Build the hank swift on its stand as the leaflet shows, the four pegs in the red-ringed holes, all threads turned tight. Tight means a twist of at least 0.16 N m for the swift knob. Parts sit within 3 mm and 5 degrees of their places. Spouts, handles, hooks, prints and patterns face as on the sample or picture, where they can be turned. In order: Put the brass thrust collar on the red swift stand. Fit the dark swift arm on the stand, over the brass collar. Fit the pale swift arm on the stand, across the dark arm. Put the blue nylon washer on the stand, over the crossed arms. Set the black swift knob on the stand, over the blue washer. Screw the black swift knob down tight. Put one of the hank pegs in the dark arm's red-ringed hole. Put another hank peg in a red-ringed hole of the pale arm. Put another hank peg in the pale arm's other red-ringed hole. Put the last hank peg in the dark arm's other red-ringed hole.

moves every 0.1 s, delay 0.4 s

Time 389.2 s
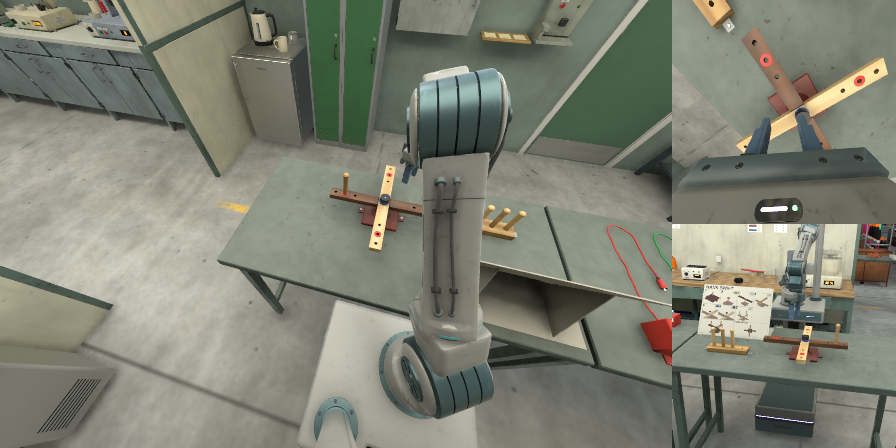C555 R559630383500600500431500427037e531537308

R554503489
R553503490500498500500
R553504490500498500500
R553505490500498500500
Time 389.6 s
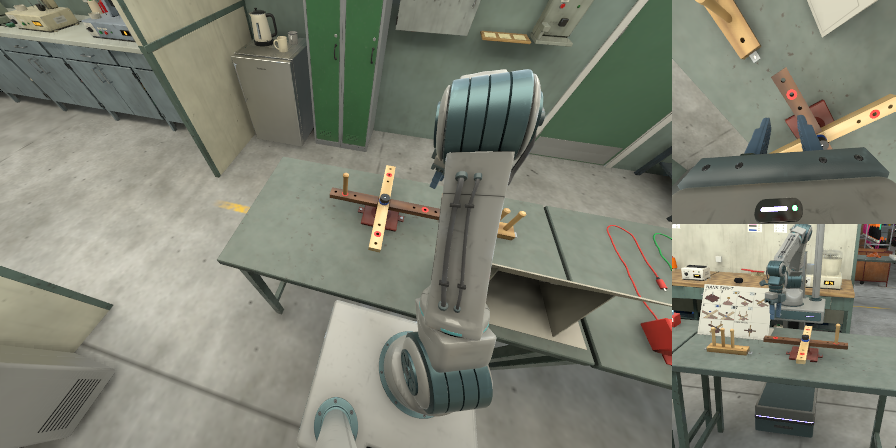C555 R582632379500600500434500425037e541538310

R553508489500498499500
R551511489500498499500
R545515491500498500500
R538520493500498500500
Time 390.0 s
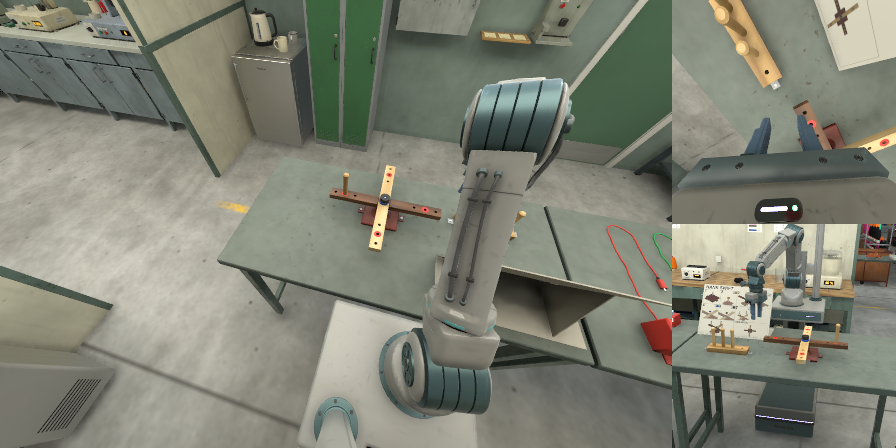C555 R604633375499600500436500423037e553541312

R524526496
R510529498
R502528499
R500525499
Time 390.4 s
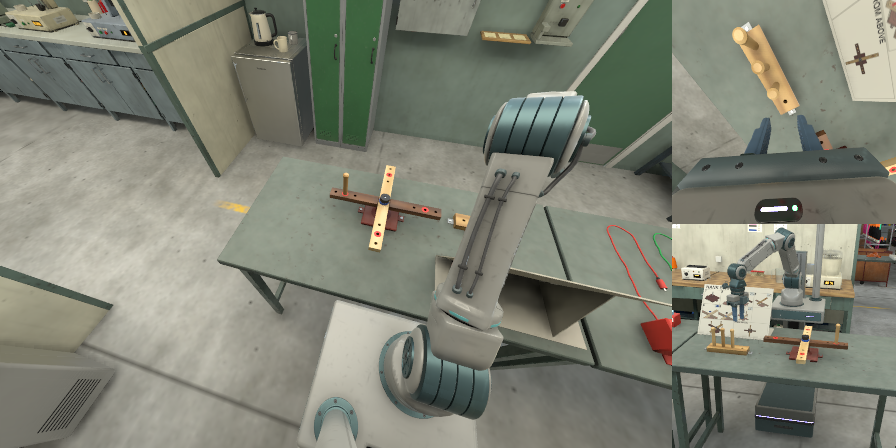C555 R625638370500600500439500421037e565547315

R500521500
R500517500
R500512500
R500508500
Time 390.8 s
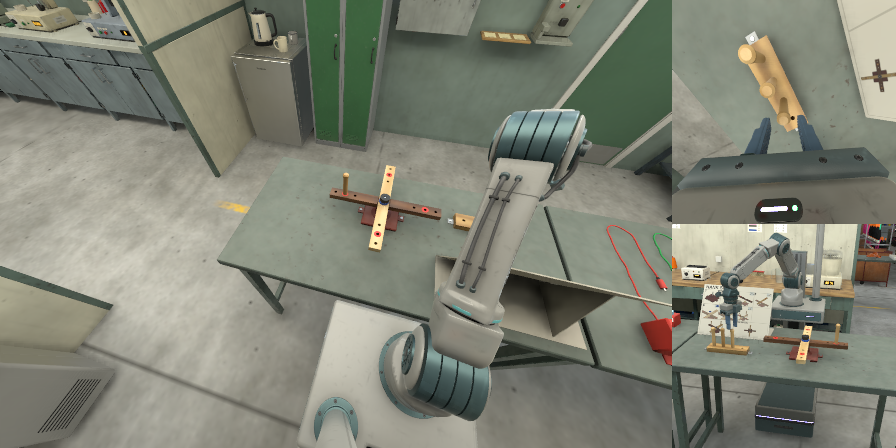C555 R632649369500600500440500420037e571553318

hold
hold
hold
R500500500500500500462
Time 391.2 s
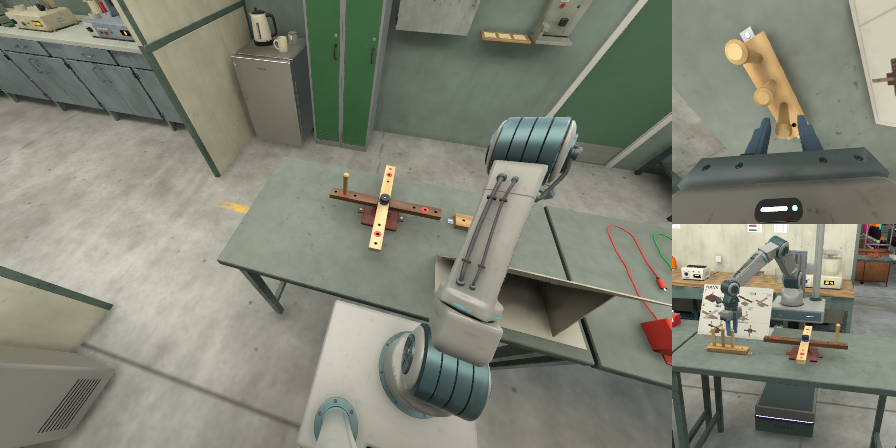C555 R632657369500600500439500420037e572556320

hold
hold
hold
hold
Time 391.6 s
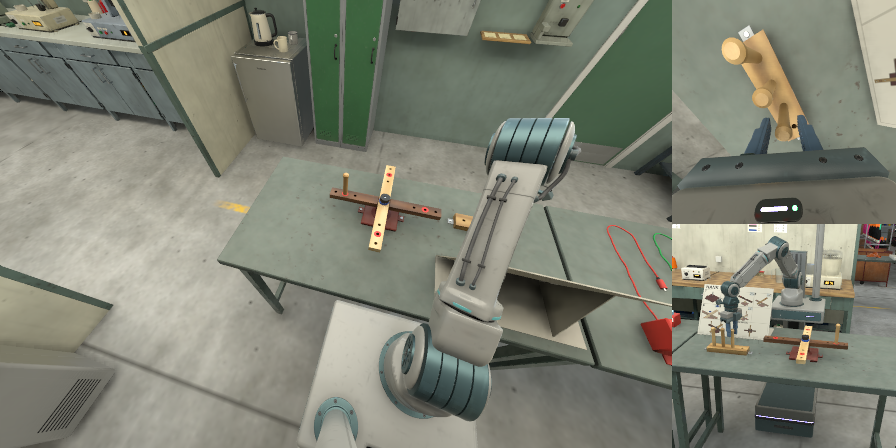C555 R632658369500600500439500420037e572556321

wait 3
R500499500
R500495500
R500489500
R500483500
R498478499
R493472498
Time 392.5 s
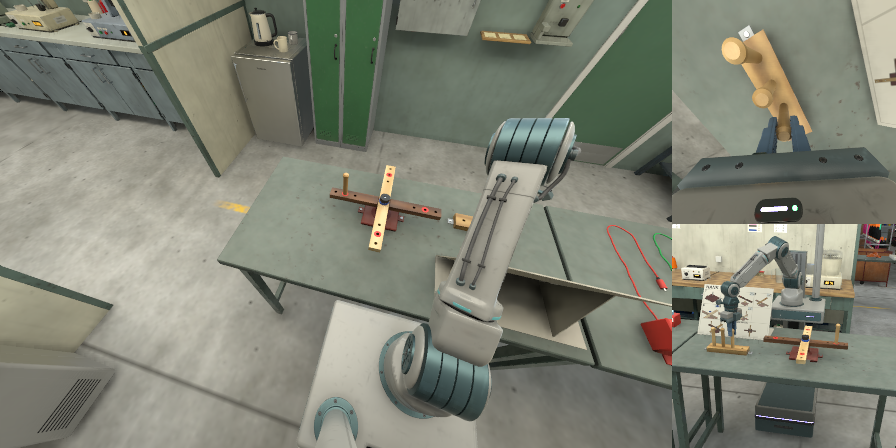C555 R632658369500600500439500420017e572556321

R485468496
R471470494
R459476492
R452483490
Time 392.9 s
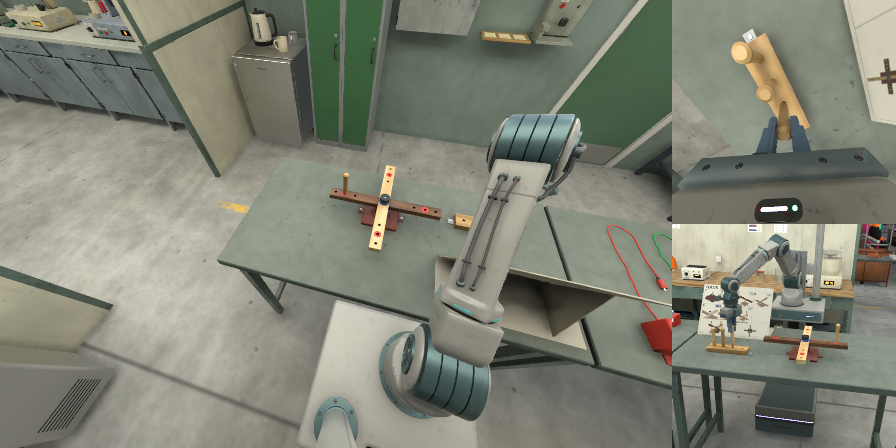C555 R632651369500600500439500420017e571554319

R450488489
R449492488
R448495489
R448496489
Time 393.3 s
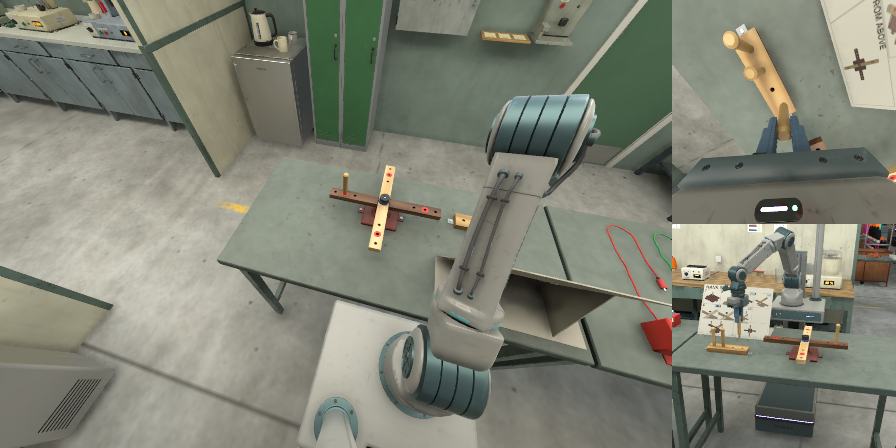C555 R621640367500600500439500420017e562543313

R449497489
R449496489
R448496488
R448496489
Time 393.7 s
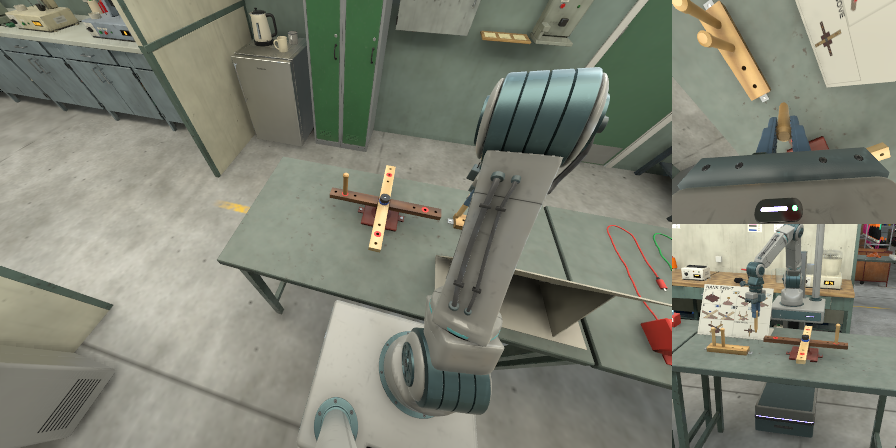C555 R599636362500600500439500421017e550534304

R449497489
R449497489
R448498489
R448499488
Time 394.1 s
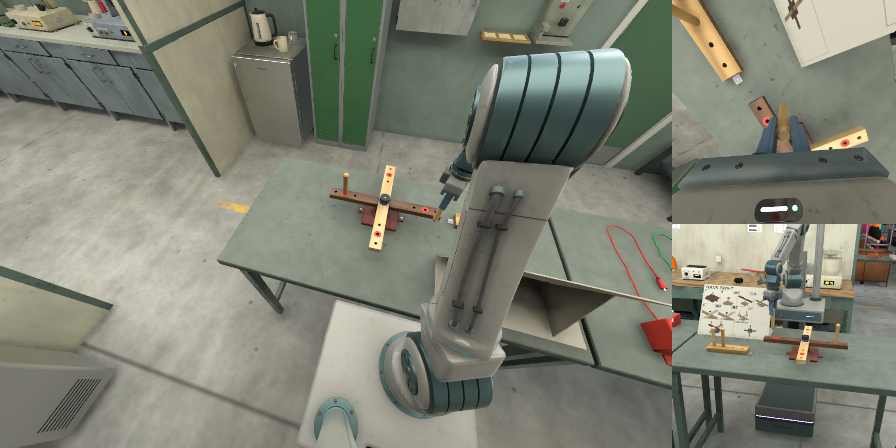C555 R578634357500600500439500421017e540527294

R450500489
R455501490
R462503492
R472506494
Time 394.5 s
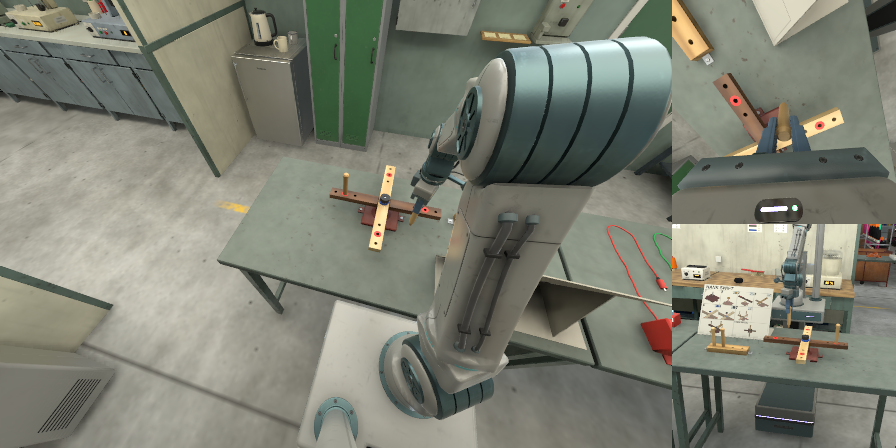C555 R556633353500600500439500421017e534523285

R481507496
R490507498
R495506499
hold
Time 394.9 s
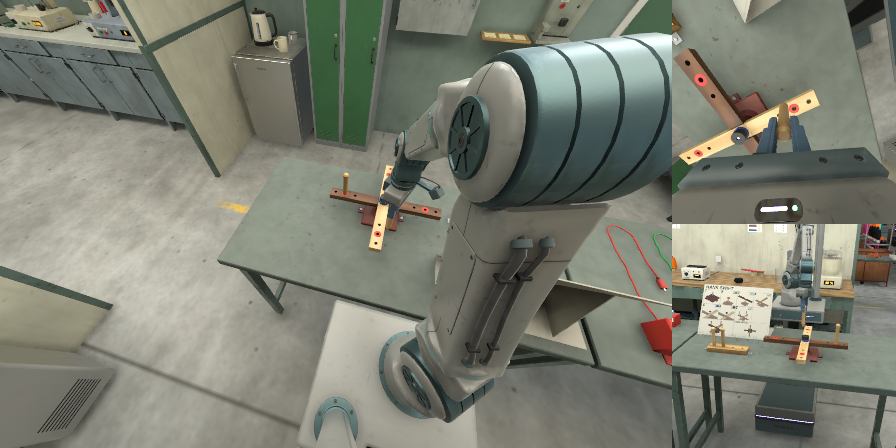C555 R537634349500600500439500421017e530522279

R500501500
hold
hold
R501501500
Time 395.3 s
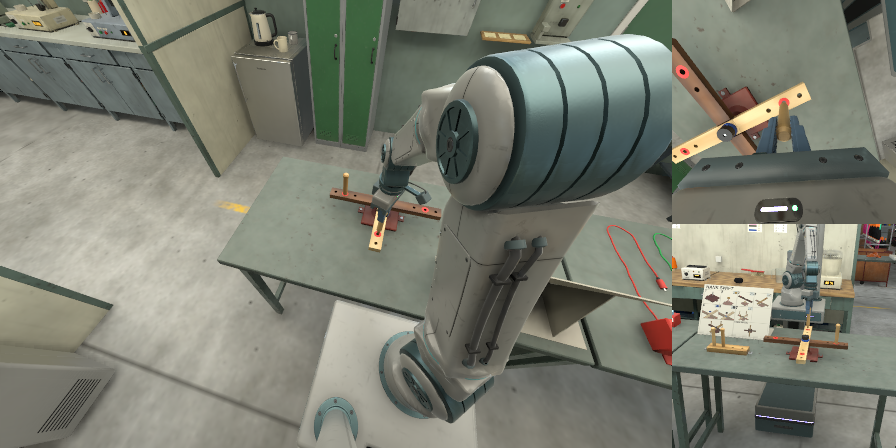C555 R531637347500600500439500421017e528522280

R501502500
R501503500
R500504500
R500505500
R500506500
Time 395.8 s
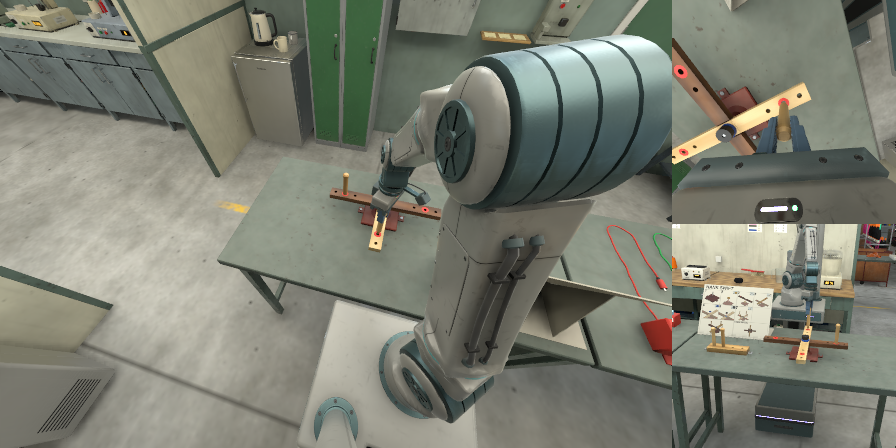C555 R531637347500600500439500421017e528522280

R500506500
R500505500
R500505500
R500506500
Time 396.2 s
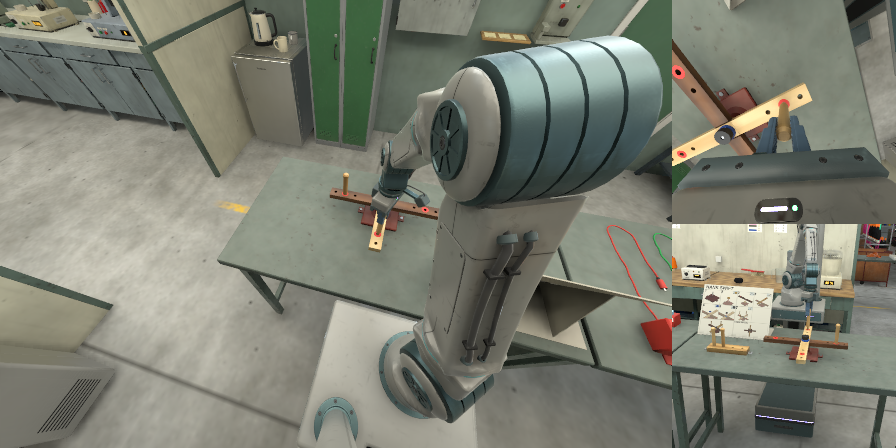C555 R532639347500600500439500421017e528523281

R500507500
R500507500
R501507500
R501508500
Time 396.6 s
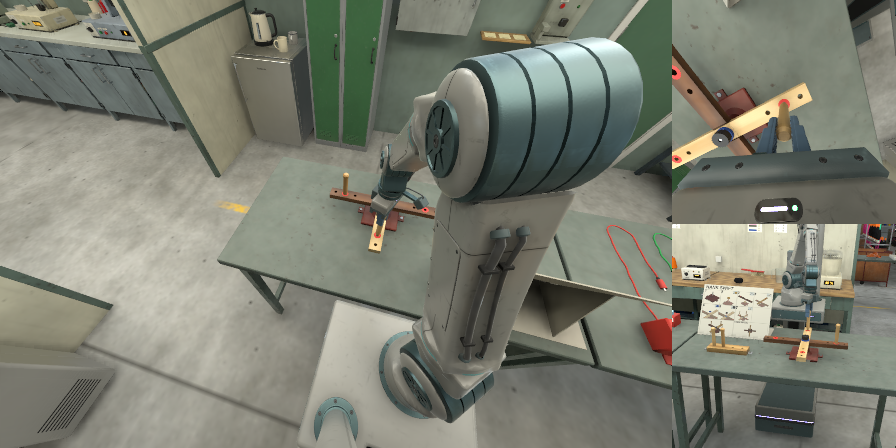C555 R531641348500600500439500421017e527523283

R500509500
R500509500
R500509500
R501509500
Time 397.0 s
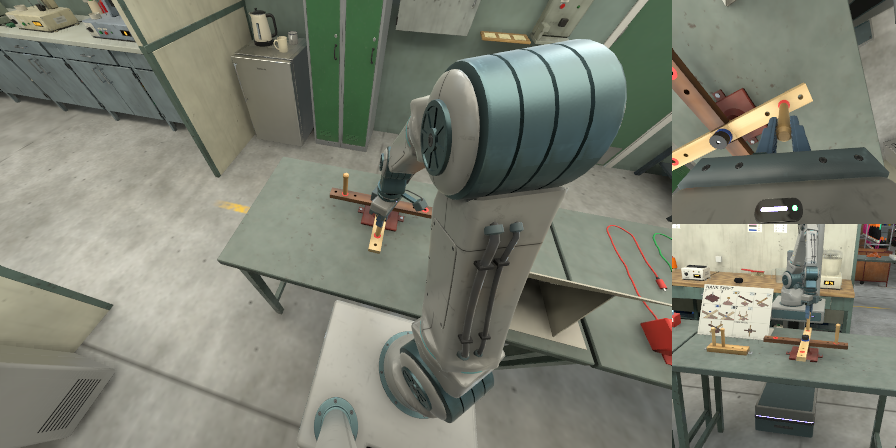C555 R532643348500600500439500421017e527524284

R501508500
hold
hold
R500504500499500500500
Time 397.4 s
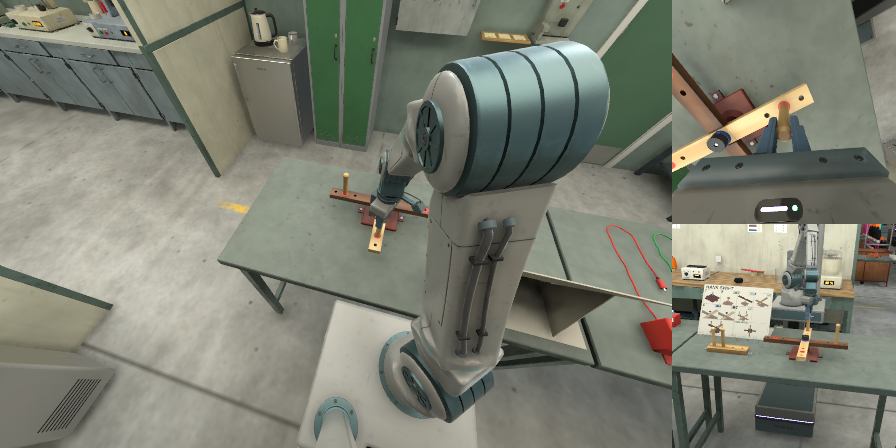C555 R531645348500600500439500421017e526525286

R501500501498500500500
R501496501
R501493501498500500500
R500492501
R500494500
R500498499501500500500
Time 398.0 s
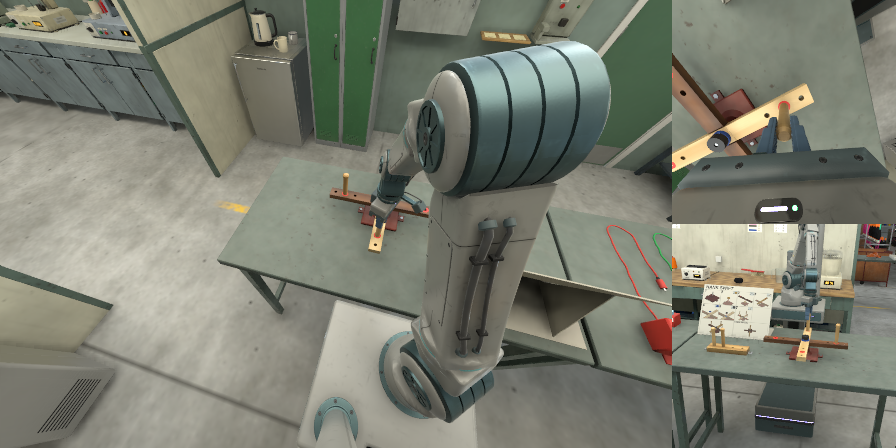C555 R531645348500600499439499421017e526525286

R500502498502500500500
R500503498502500500500
R499503499
hold
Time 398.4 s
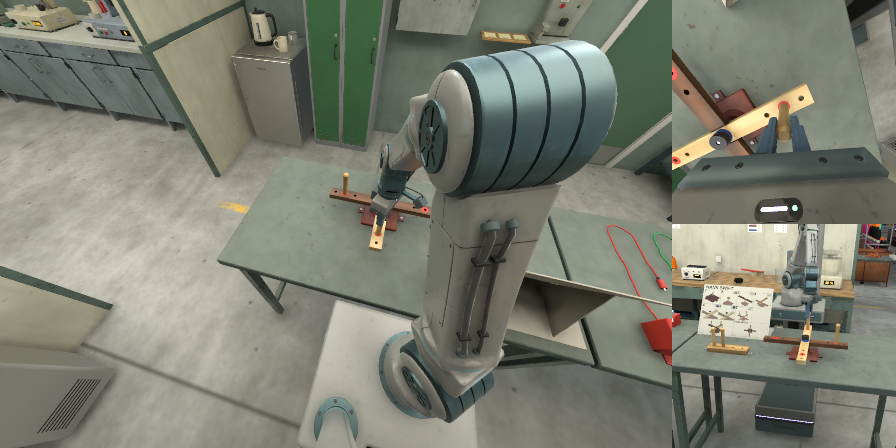C555 R532642348499600497439497421017e527524285

R500501500
hold
hold
R500500500500500500521
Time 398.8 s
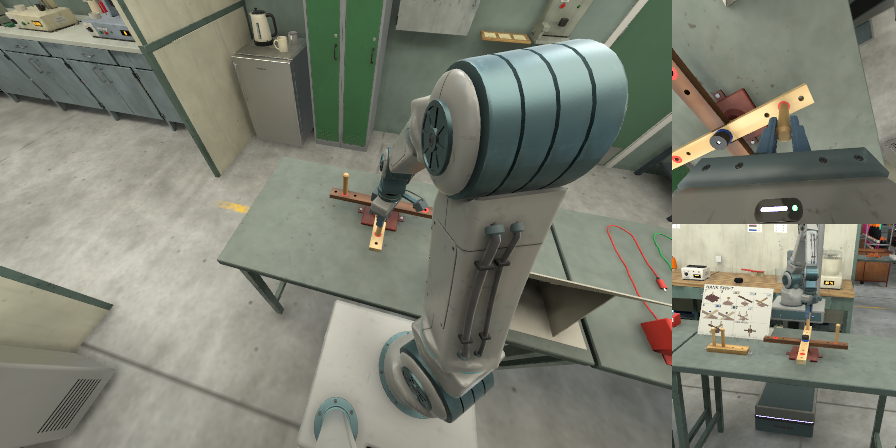C555 R532643347500600500439500421017e527524284

hold
hold
hold
hold
hold
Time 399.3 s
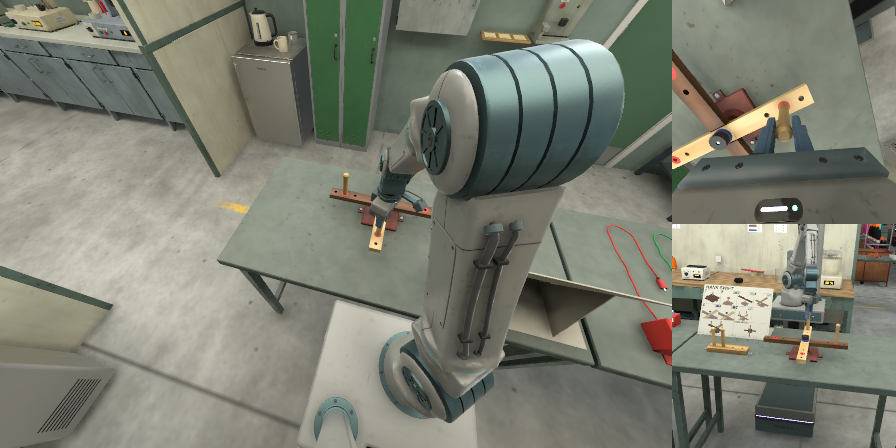C555 R531643347500600500439500421037e527524284

hold
R500499500
R500496500
R501490500
R501483499
R500475499
R504470501500499500500
R512469502
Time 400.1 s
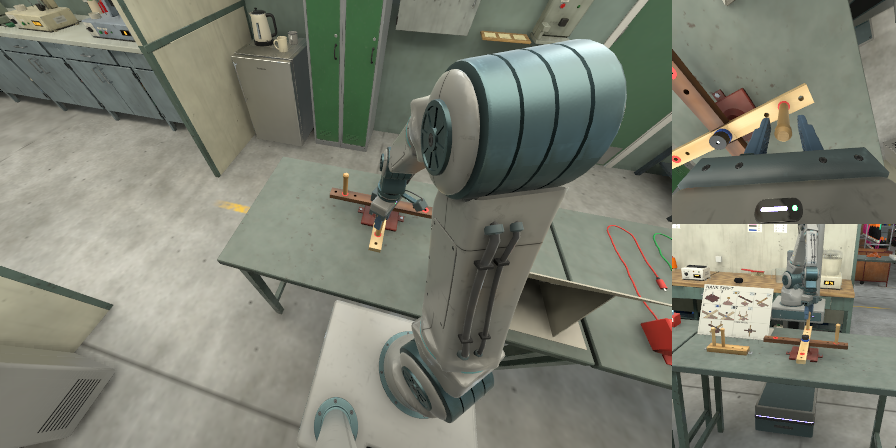C555 R531643347500600500439499421038e527524284

R525474504500498500500
R539482507
R549491508500498500500
R553499509500498500500
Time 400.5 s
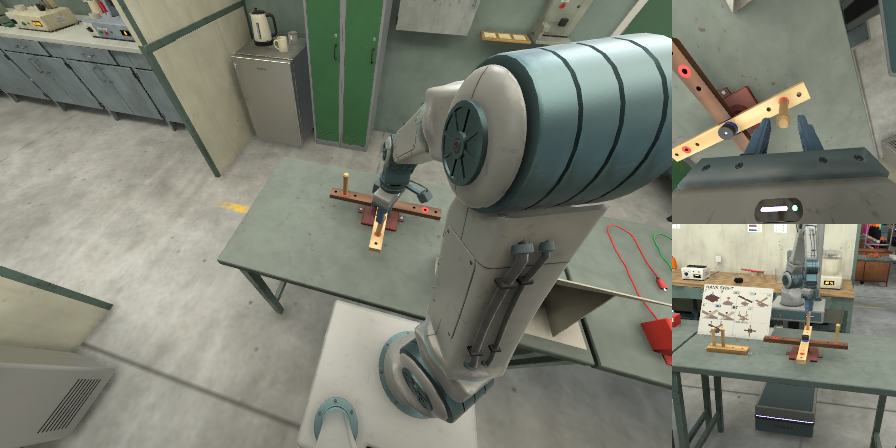C555 R532633347500600500440500420038e530521278

R553504508500497500500
R553507508500497499500
R552508509500498499500
R552509509500498500500e509511527
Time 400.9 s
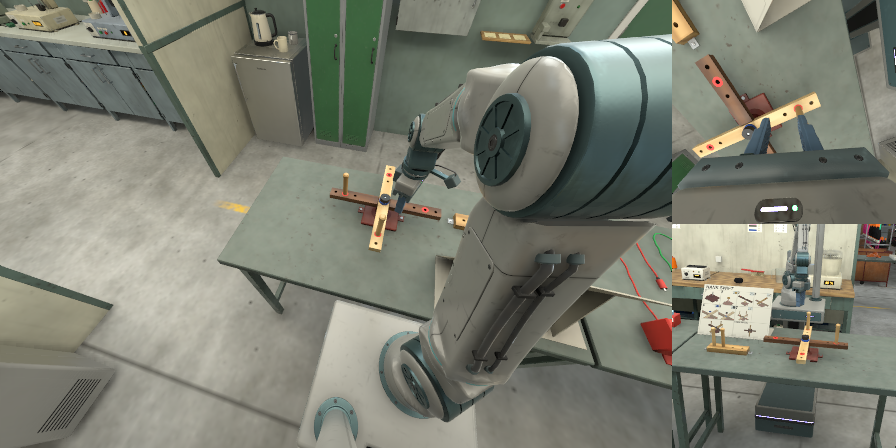C555 R547625350499600500442500419038e534520276

R552509509500498500500
R552509509500497499500
R552509508
R552509508501498500500
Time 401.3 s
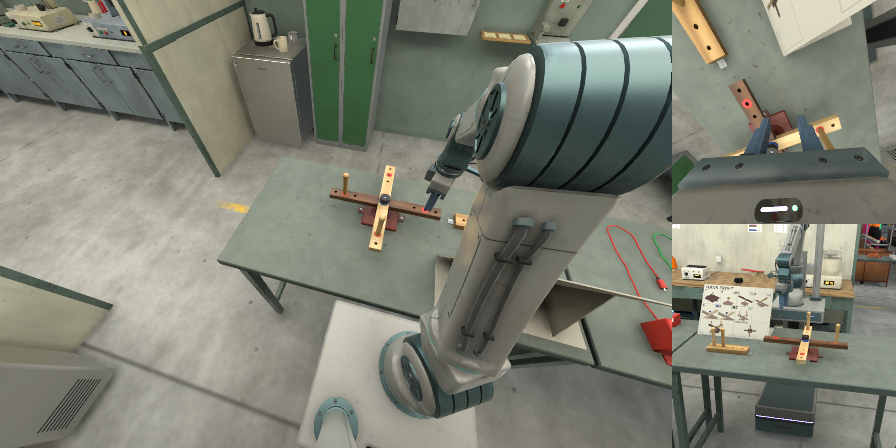C555 R569627353500600500445500417038e538523285

R552509508501498500500
R552509508500497500500
R552509509500497500500
R552509509
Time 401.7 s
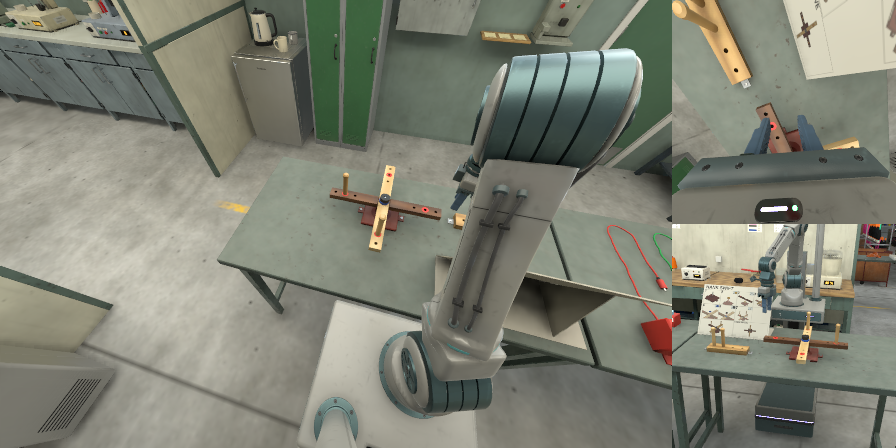C555 R591631357500600500448500415038e544529297

R552510508501498499500
R552511508501497499500
R549512508
R544513508500498500500
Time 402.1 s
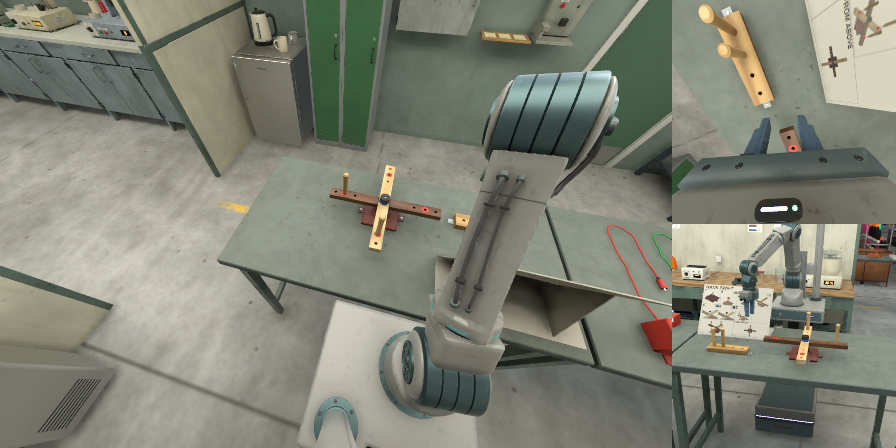C555 R613635361499600500451500413038e556537307

R533517505
R520523503
R509526502
R502525501
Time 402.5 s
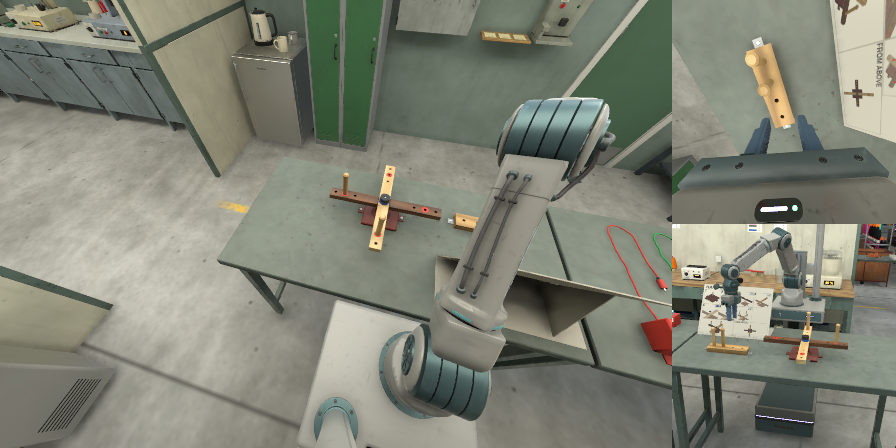C555 R634639364500600500454500411038e570547314

R500522500
R500519499
R500515500500499500500
R499510500
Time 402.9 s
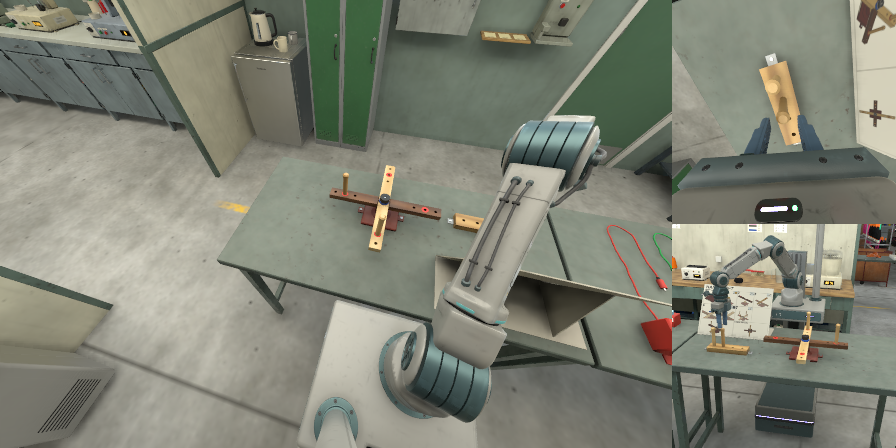C555 R644648366500600500455500411038e578556318

R500505500
R500502500
hold
hold
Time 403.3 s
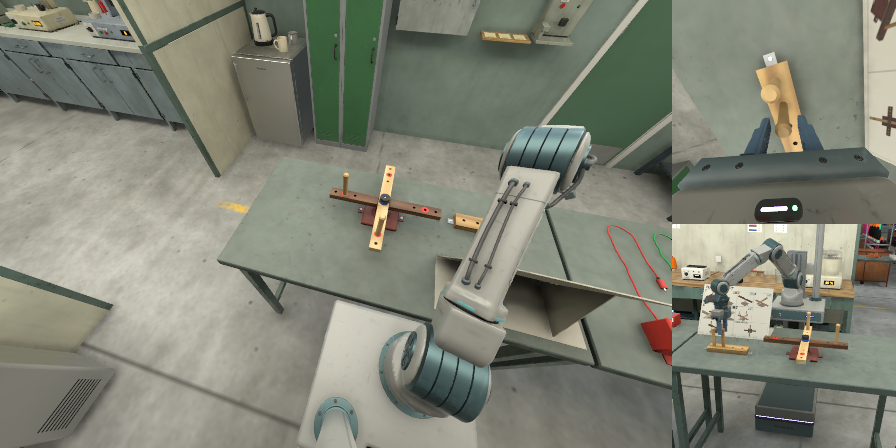C555 R644656366500600500455500410038e580560320

hold
R500499500500500500462
hold
R500500500
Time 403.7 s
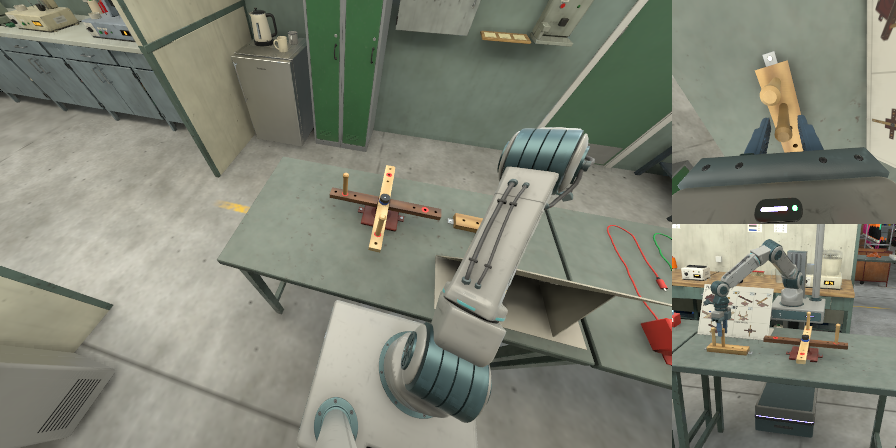C555 R644658366500600500456500410038e580560320

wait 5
R500497500
R500492500
R500486500
R500481500
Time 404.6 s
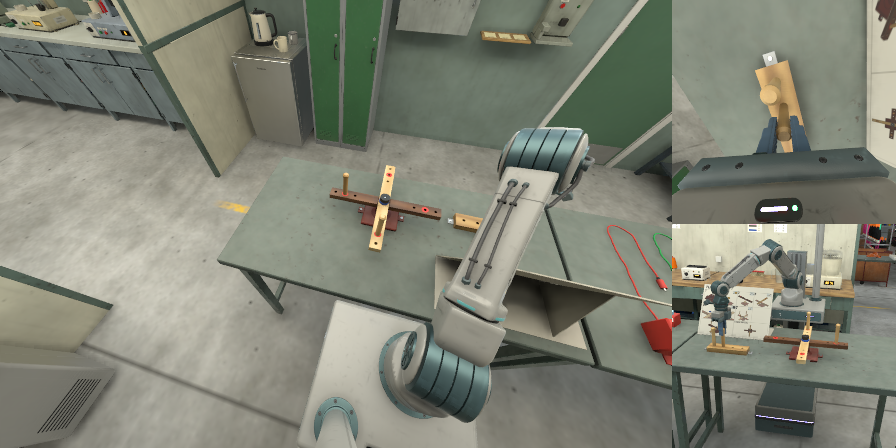C555 R644658366500600500456500410017e580560320

R494477503
R484476509
R472478516
R462483522
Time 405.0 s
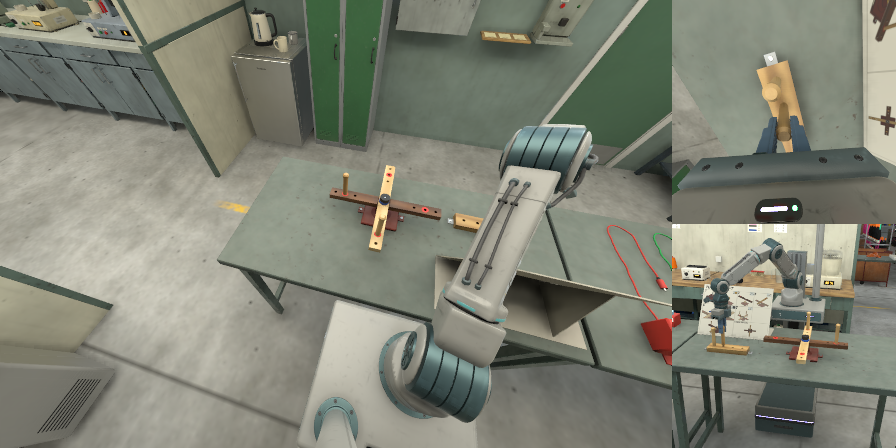C555 R644654366500600500456500410017e580559319

R457487526
R455490527
R454491527
R454493527
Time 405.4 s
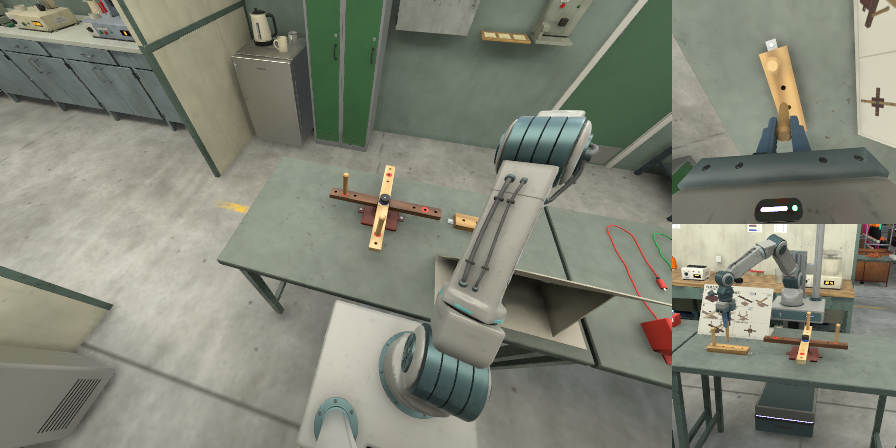C555 R636644371500600500456500410017e574554318

R454494527
R454494527
R454494527
R454494527
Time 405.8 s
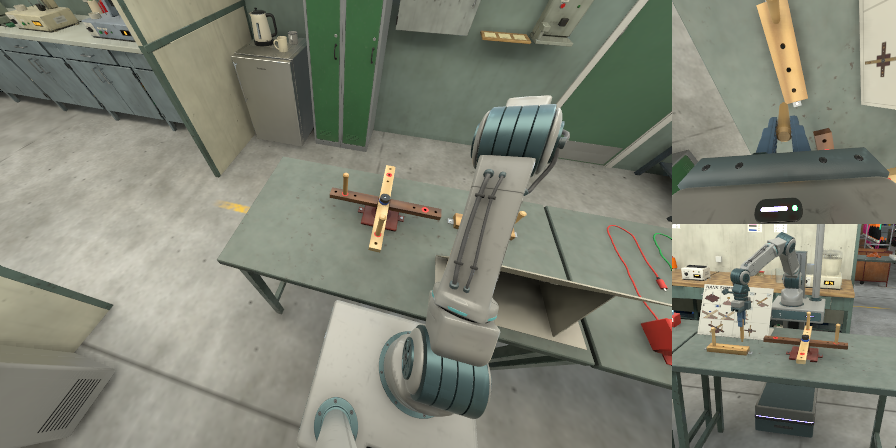C555 R617640382500600500456500410017e563551320

R455494528
R455493528
R454493527
R454494527
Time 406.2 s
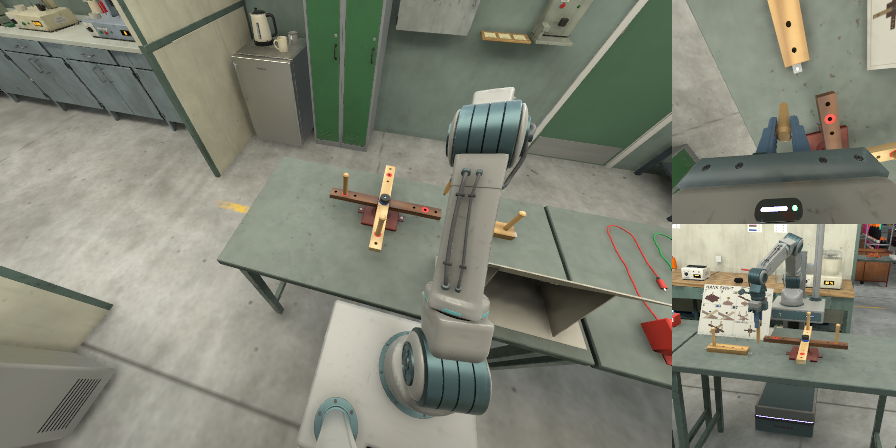C555 R597638393500600500456500410017e554552323

R454495527
R454496527
R457498525
R463501522
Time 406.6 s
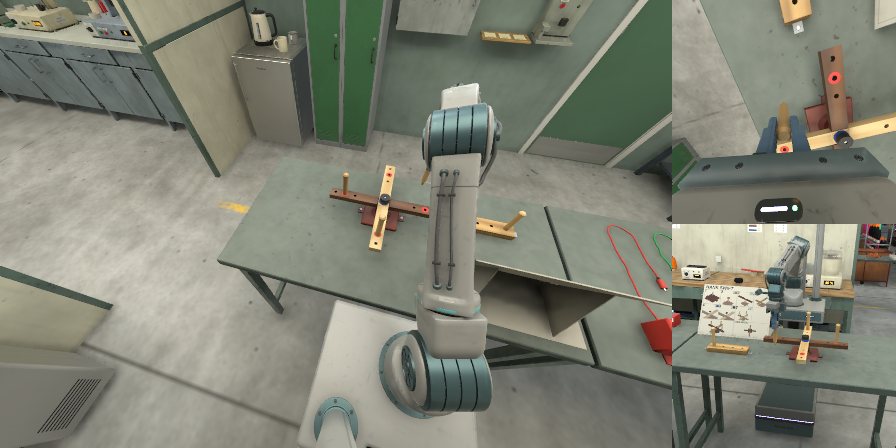C555 R578635405500600500456500410017e545555326

R471504518
R479506513
R487506508
R493506504501500500500
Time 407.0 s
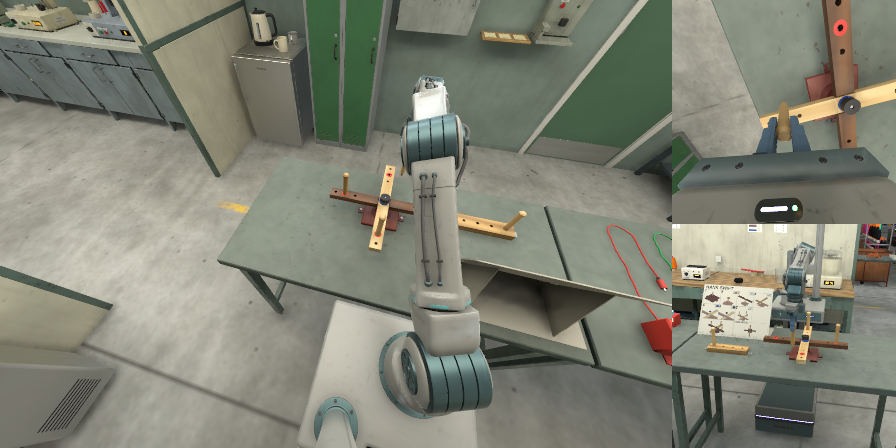C555 R560634416500600500456500410017e539562331

R498504502
hold
hold
hold
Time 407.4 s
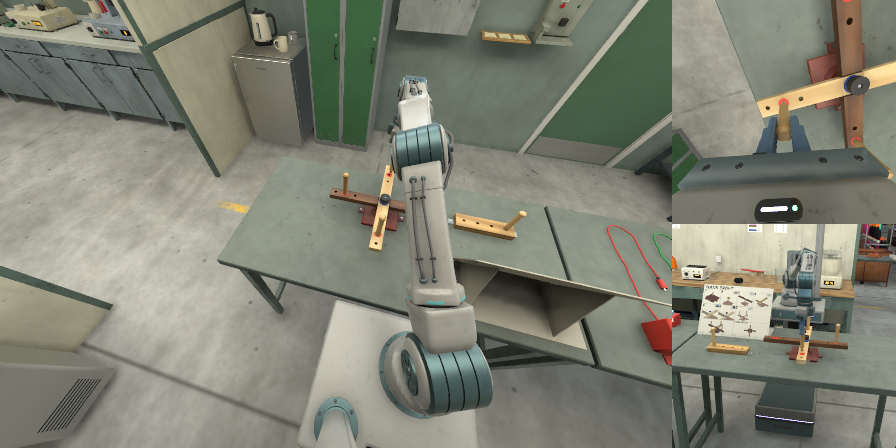C555 R552636420500600500456500410017e536568334

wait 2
R500501500
R500502500499500500500
R499504500
R500505500
R500506499
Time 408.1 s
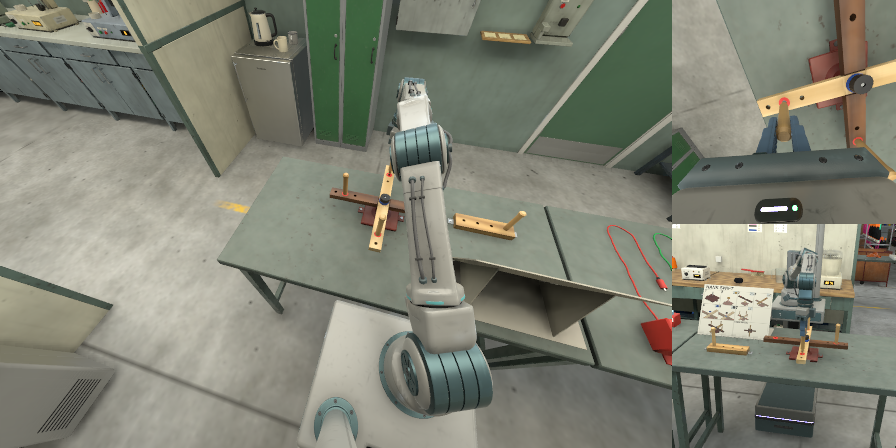C555 R551637421500600501456501410017e535569335

R500505499
R500505500
R500505500
R500506500
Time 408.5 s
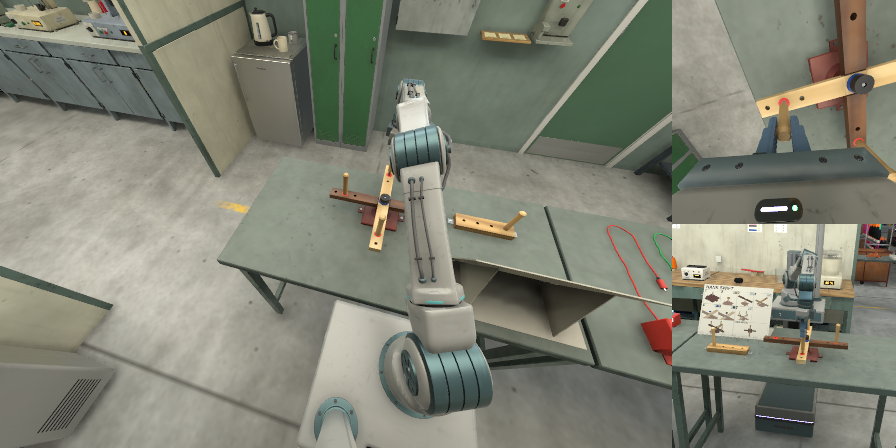C555 R551638421500600500456500410017e535570335

R500506500
R500507500
R500507500
R500507500
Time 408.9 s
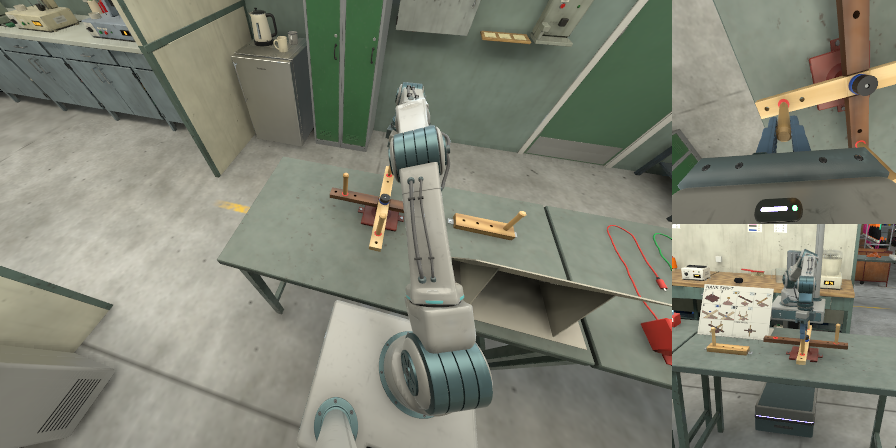C555 R551640421500600500456500410017e535570335

R500508500
R500509500
R500509500
R500509500
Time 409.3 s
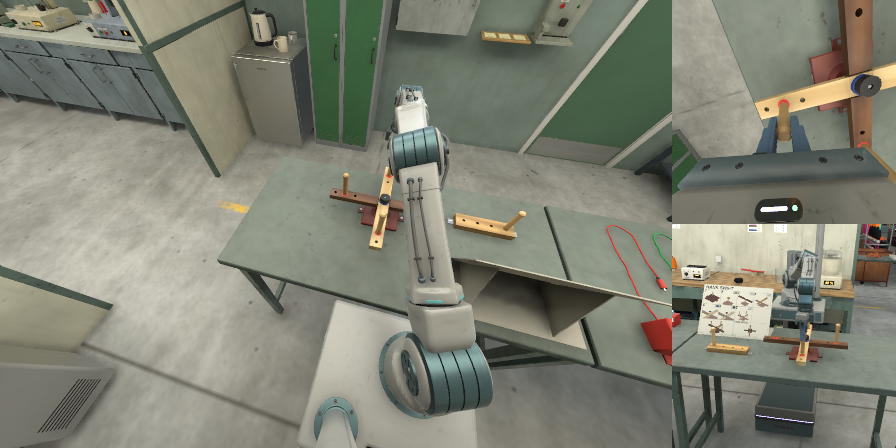C555 R551642421500600500456500410017e535571336

R500509500
R500509500
R500510500
R500510500
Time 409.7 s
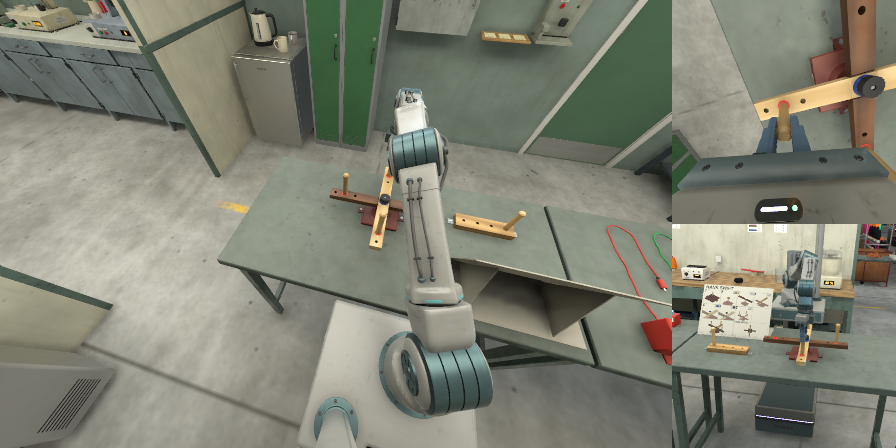C555 R551644421500600500456500410017e535571336

hold
hold
R500505500500500500500
R500501499501500500500
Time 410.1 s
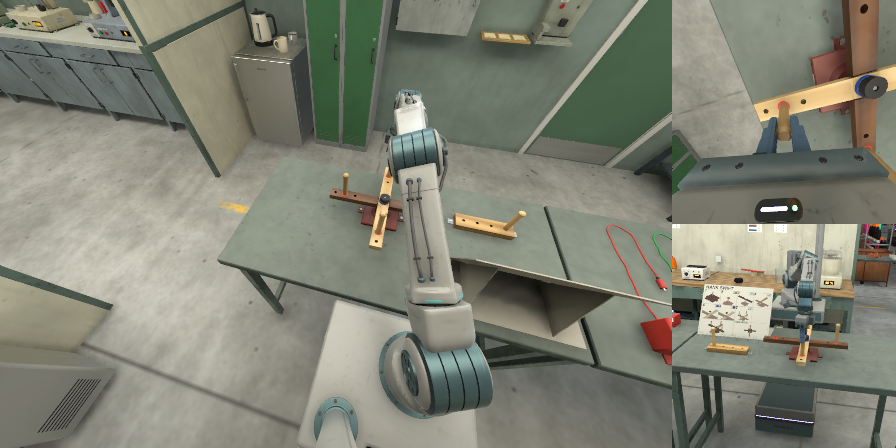C555 R551645421500600500456500410017e535572336

R500496499e494494495
R500492498502500500500
R500491498
R500492499
R501497501498500500500
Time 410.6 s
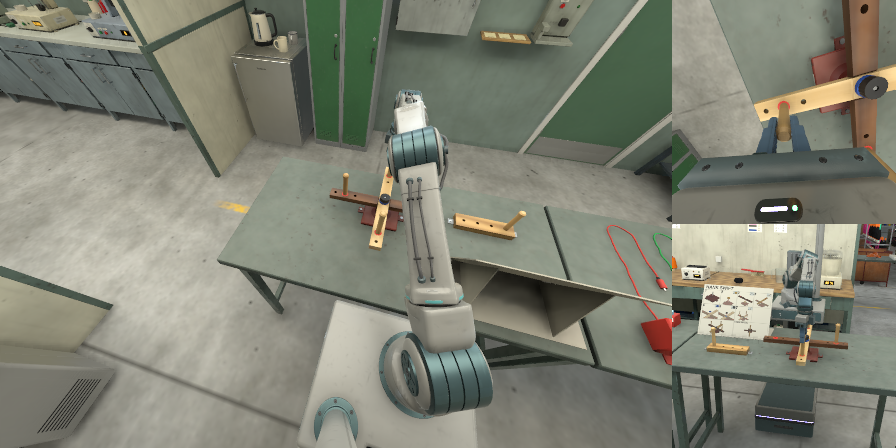C555 R551645421500600501456501410017e535571336

R501502502497500501500
R501505501
R500504500
hold
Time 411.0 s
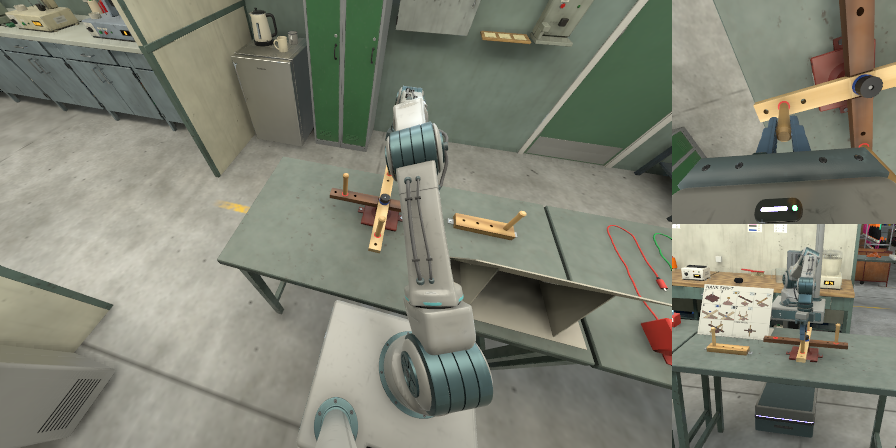C555 R551642420500600502456502410017e533568334

hold
hold
R501500500500500500521
hold
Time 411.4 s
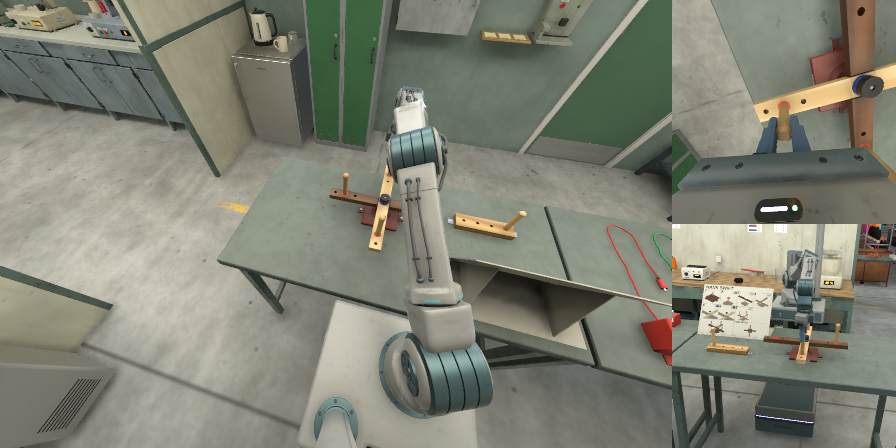C555 R551643421499600500456500410017e534571336

hold
R500500500
hold
hold
hold
